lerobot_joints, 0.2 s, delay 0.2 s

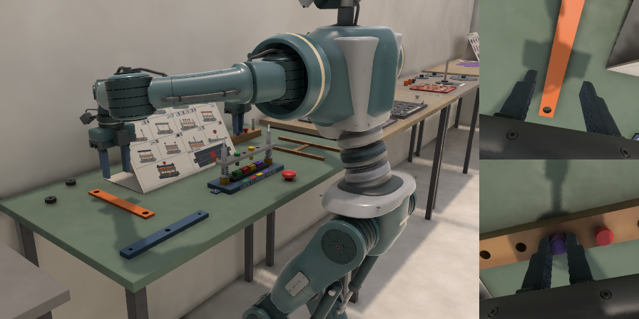R joints 90 32 -113 58 -78 71 24, 592 -278 49, 0 0 -100, 0 -100 0, 17. L joints 85 64 -93 94 -93 83 -150, 467 370 98, -1 0 -100, 0 -100 0, 50. Torso joints 386. Base. Camera -470 994 502, 60 -73 -33, -77 -64 0
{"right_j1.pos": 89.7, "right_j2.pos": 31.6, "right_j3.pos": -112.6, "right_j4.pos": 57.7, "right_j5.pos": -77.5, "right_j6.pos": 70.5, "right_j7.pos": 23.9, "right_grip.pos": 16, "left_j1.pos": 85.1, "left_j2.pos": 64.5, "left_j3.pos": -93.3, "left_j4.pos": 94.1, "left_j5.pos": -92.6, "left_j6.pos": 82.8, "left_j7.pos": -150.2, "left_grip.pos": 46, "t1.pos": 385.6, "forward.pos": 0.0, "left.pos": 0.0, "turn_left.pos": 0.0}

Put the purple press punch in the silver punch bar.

{"right_j1.pos": 95.0, "right_j2.pos": 33.5, "right_j3.pos": -114.3, "right_j4.pos": 63.5, "right_j5.pos": -76.2, "right_j6.pos": 72.6, "right_j7.pos": 24.9, "right_grip.pos": 0, "left_j1.pos": 85.2, "left_j2.pos": 64.5, "left_j3.pos": -93.3, "left_j4.pos": 94.1, "left_j5.pos": -92.5, "left_j6.pos": 82.9, "left_j7.pos": -150.3, "left_grip.pos": 46, "t1.pos": 384.2, "forward.pos": -0.2, "left.pos": 0.1, "turn_left.pos": 0.0}
